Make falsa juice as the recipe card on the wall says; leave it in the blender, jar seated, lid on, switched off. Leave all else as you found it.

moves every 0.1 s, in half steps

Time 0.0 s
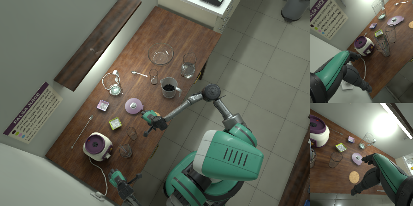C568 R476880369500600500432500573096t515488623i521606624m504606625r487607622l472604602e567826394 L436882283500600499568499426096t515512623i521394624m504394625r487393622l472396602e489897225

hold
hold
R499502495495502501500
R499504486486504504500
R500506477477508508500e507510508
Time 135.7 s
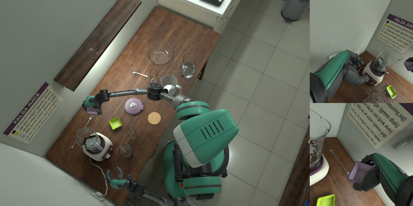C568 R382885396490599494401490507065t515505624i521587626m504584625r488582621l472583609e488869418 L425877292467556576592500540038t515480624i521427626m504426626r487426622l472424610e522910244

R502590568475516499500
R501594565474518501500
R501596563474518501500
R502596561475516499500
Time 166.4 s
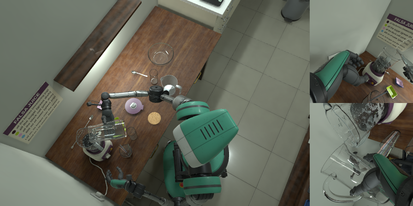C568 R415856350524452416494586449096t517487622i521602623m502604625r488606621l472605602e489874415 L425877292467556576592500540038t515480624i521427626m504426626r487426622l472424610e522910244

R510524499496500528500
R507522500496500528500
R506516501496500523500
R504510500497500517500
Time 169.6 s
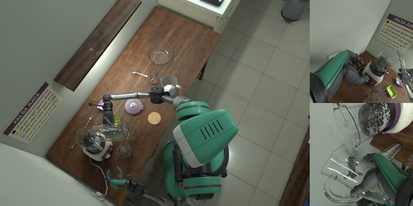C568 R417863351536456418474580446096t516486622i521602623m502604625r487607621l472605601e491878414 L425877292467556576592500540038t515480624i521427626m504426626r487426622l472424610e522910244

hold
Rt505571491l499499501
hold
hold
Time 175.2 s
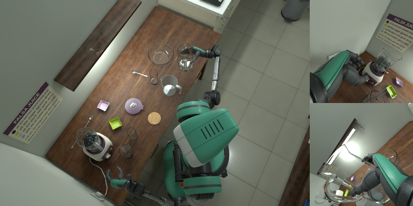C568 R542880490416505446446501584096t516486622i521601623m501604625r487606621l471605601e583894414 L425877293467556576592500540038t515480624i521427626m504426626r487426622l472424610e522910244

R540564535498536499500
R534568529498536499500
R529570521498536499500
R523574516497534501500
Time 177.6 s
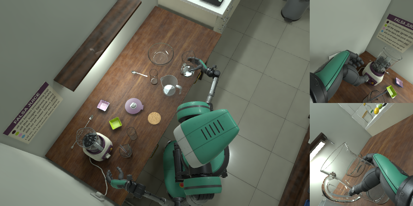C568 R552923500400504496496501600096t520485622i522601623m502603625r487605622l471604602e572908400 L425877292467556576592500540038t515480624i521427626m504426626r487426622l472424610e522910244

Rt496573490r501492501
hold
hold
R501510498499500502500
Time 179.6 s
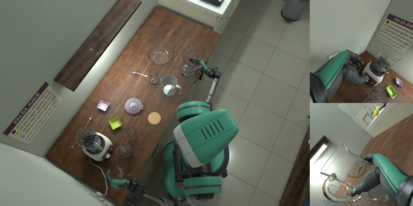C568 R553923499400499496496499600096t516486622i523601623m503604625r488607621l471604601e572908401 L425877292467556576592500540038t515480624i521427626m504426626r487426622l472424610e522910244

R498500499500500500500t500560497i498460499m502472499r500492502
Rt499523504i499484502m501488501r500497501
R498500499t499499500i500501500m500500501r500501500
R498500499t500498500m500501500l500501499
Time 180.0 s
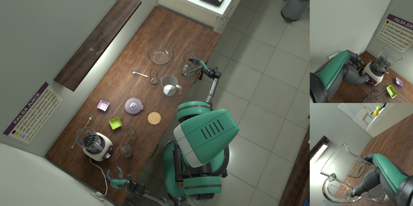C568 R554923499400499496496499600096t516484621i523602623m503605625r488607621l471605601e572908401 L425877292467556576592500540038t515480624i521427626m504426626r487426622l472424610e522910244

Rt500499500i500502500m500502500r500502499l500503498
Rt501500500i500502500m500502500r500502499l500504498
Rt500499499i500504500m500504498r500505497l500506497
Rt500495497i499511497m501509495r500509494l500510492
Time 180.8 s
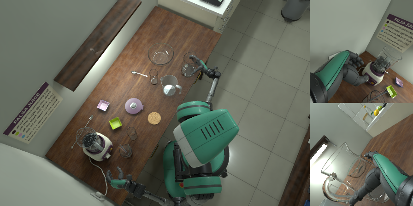C568 R553923499400499496496499600096t514467610i521625611m504627610r487627608l470622587e571908401 L425877292467556576592500540038t515480624i521427626m504426626r487426622l472424610e522910244

Rt501494494m500505496r500505496l499503496
Ri500503497
hold
hold
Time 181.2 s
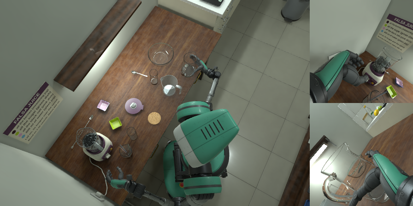C568 R553923499400499496496499600096t515463606i521630607m504630608r488631604l469625583e571908401 L425877292467556576592500540038t515480624i521427626m504426626r487426622l472424610e522910244

hold
hold
hold
hold
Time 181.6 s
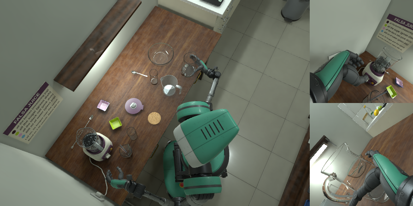C568 R553923499400499496496499600096t515463606i521630607m504630608r488631604l469625583e572908401 L425877292467556576592500540038t515480624i521427626m504426626r487426622l472424610e522910244

hold
hold
hold
hold
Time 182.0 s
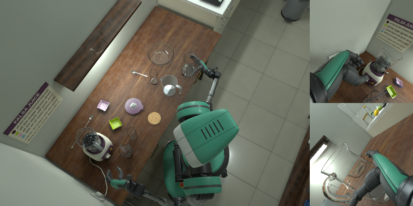C568 R553923499400499496496499600096t515463606i521630607m504630608r488631604l469625583e572908401 L425877292467556576592500540038t515480624i521427626m504426626r487426622l472424610e522910244

R497500501499500502500
hold
hold
hold
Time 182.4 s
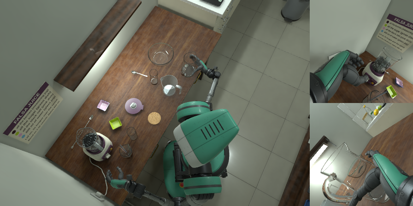C568 R553923499400498496496500600096t515463606i521630607m504630608r488631604l469625583e571908401 L425877292467556576592500540038t515480624i521427626m504426626r487426622l472424610e522910244

hold
hold
hold
hold
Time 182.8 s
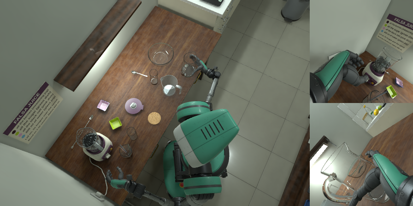C568 R553923499400498496496500600096t515463606i521630607m504630608r488631604l469625583e571908401 L425877292467556576592500540038t515480624i521427626m504426626r487426622l472424610e522910244

hold
hold
hold
hold
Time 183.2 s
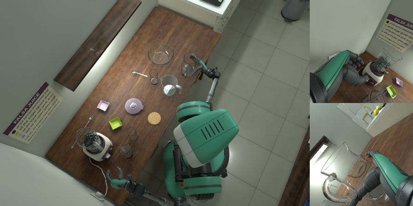C568 R553923499400498496496500600096t515463606i521630607m504630608r488631604l469625583e571908401 L425877292467556576592500540038t515480624i521427626m504426626r487426622l472424610e522910244

hold
hold
hold
hold
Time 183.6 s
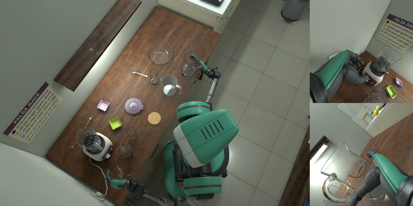C568 R553923499400498496496500600096t515463606i521630607m504630608r488631604l469625583e571908401 L425877292467556576592500540038t515480624i521427626m504426626r487426622l472424610e522910244

hold
hold
hold
hold
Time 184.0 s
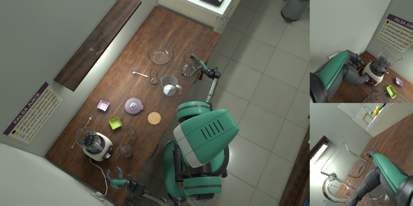C568 R553923499400498496496500600096t515463606i521630607m504630608r488631604l469625583e571908401 L425877292467556576592500540038t515480624i521427626m504426626r487426622l472424610e522910244

hold
hold
hold
hold
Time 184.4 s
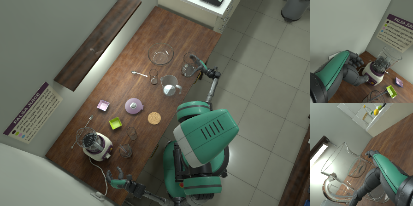C568 R553923499400498496496500600096t515463606i521630607m504630608r488631604l469625583e571908401 L425877292467556576592500540038t515480624i521427626m504426626r487426622l472424610e522910244

hold
hold
hold
hold
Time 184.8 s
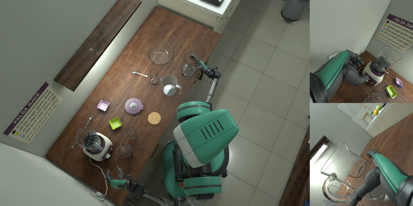C568 R553923499400498496496500600096t515463606i521630607m504630608r488631604l469625583e571908401 L425877292467556576592500540038t515480624i521427626m504426626r487426622l472424610e522910244

hold
hold
hold
hold
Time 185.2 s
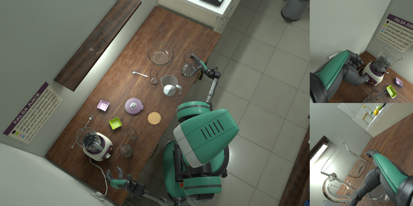C568 R553923499400498496496500600096t515463606i521630607m504630608r488631604l469625583e571908401 L425877292467556576592500540038t515480624i521427626m504426626r487426622l472424610e522910244

hold
hold
hold
hold
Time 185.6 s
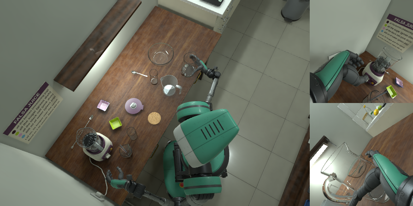C568 R553923499400498496496500600096t515463606i521630607m504630608r488631604l469625583e571908401 L425877292467556576592500540038t515480624i521427626m504426626r487426622l472424610e522910244

hold
hold
hold
hold
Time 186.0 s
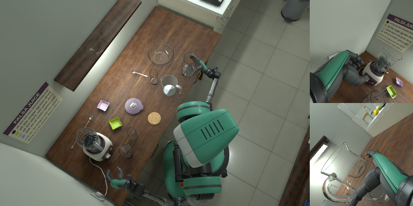C568 R553923499400498496496500600096t515463606i521630607m504630608r488631604l469625583e571908401 L425877292467556576592500540038t515480624i521427626m504426626r487426622l472424610e522910244

hold
hold
hold
hold
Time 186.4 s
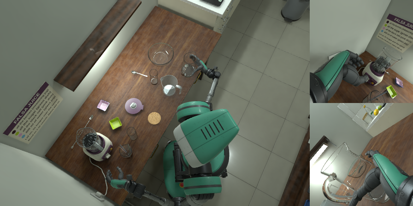C568 R553923499400498496496500600096t515463606i521630607m504630608r488631604l469625583e571908401 L425877292467556576592500540038t515480624i521427626m504426626r487426622l472424610e522910244

hold
hold
hold
hold
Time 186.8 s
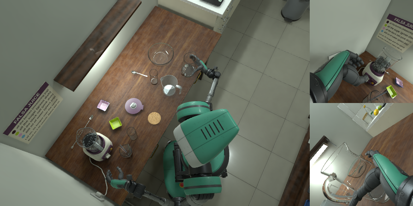C568 R553923499400498496496500600096t515463606i521630607m504630608r488631604l469625583e571908401 L425877292467556576592500540038t515480624i521427626m504426626r487426622l472424610e522910244

hold
hold
hold
hold
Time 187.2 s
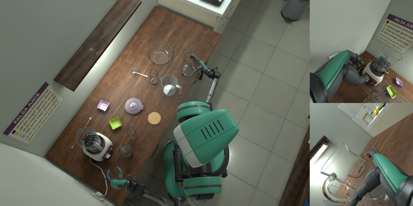C568 R553923499400498496496500600096t515463606i521630607m504630608r488631604l469625583e571908401 L425877292467556576592500540038t515480624i521427626m504426626r487426622l472424610e522910244

hold
hold
hold
hold
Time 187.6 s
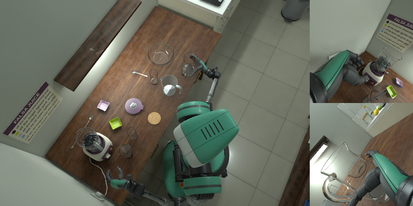C568 R553923499400498496496500600096t515463606i521630607m504630608r488631604l469625583e571908401 L425877292467556576592500540038t515480624i521427626m504426626r487426622l472424610e522910244

hold
hold
hold
hold
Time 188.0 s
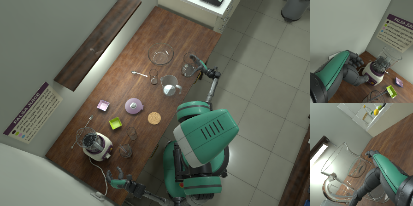C568 R553923499400498496496500600096t515463606i521630607m504630608r488631604l469625583e571908401 L425877292467556576592500540038t515480624i521427626m504426626r487426622l472424610e522910244

hold
hold
hold
hold
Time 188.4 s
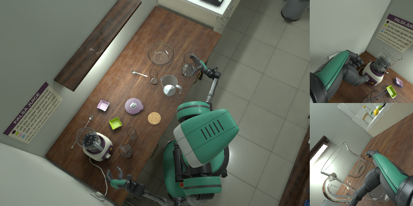C568 R553923499400498496496500600096t515463606i521630607m504630608r488631604l469625583e571908401 L425877292467556576592500540038t515480624i521427626m504426626r487426622l472424610e522910244

hold
hold
hold
hold
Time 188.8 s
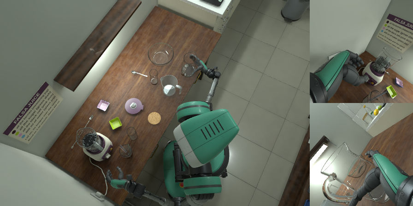C568 R553923499400498496496500600096t515463606i521630607m504630608r488631604l469625583e571908401 L425877292467556576592500540038t515480624i521427626m504426626r487426622l472424610e522910244

hold
hold
hold
hold
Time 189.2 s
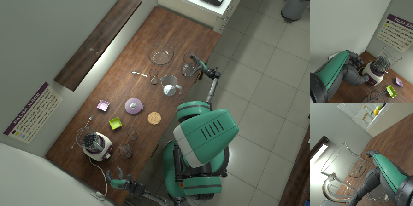C568 R553923499400498496496500600096t515463606i521630607m504630608r488631604l469625583e571908401 L425877292467556576592500540038t515480624i521427626m504426626r487426622l472424610e522910244

hold
hold
hold
hold
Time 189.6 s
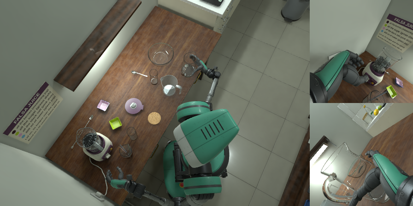C568 R553923499400498496496500600096t515463606i521630607m504630608r488631604l469625583e571908401 L425877292467556576592500540038t515480624i521427626m504426626r487426622l472424610e522910244

hold
hold
hold
hold
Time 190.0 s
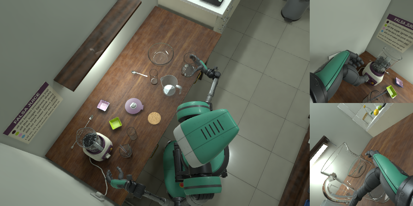C568 R553923499400498496496500600096t515463606i521630607m504630608r488631604l469625583e571908401 L425877292467556576592500540038t515480624i521427626m504426626r487426622l472424610e522910244

hold
hold
R498504499 L500494500
R497496498e497486501 L500480500e500484507
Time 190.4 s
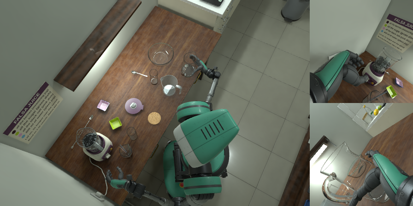C568 R553924499400498496496500600096t515463606i521630607m504630608r488631604l469625583e571908401 L425876292467556576592500540038t515480624i521427626m504426626r487426622l472424610e522910244

R497476498499500502500e500468500 L503462499e505466512
R498452499e504456498 L503446499e505452515
R502446501e506456494 L503446499e502450513
R500448500e506458497 L500450500500500500500e502452513
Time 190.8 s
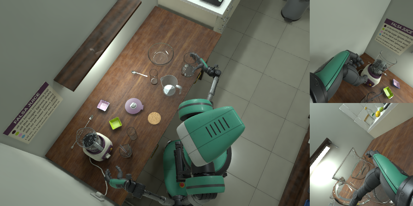C568 R553914499400497496496500600096t515463606i521630607m504630608r488631604l469625583e572901400 L426865292467556576592500540038t515480624i521427626m504426626r487426622l472424610e522901247

R498454499e505458499 L497458501e505454512
R498460499e504456500 L497466501e510458510
R501474498e502458504 L498478499e515464511
R503490499501500498500 Le511482509
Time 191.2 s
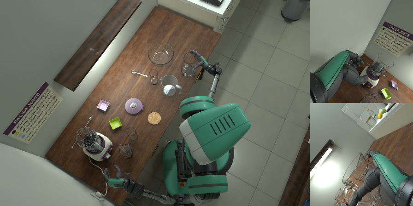C568 R552907499400497496496500600096t515463606i521630607m504630608r488631604l469625583e572892400 L425859292467556576592500540038t515480624i521427626m504426626r487426622l472424610e524892249

L500502500
hold
hold
hold
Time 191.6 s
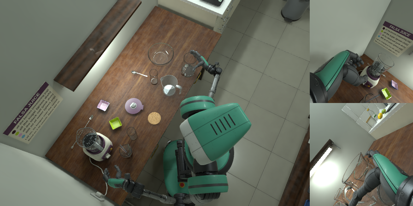C568 R552908499400498496496500600096t515463606i521630607m504630608r488631604l469625583e573891400 L425860292467556576592500540038t515480624i521427626m504426626r487426622l472424610e525892250

hold
hold
R500498500
hold
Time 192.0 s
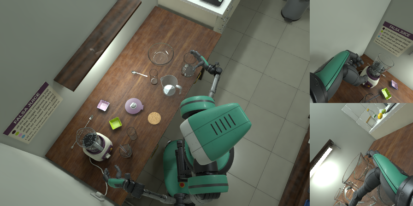C568 R553908499400498496496499600096t515463606i521630607m504630608r488631604l469625583e573891400 L425859292467556576592500540038t515480624i521427626m504426626r487426622l472424610e525892250

hold
hold
hold
hold
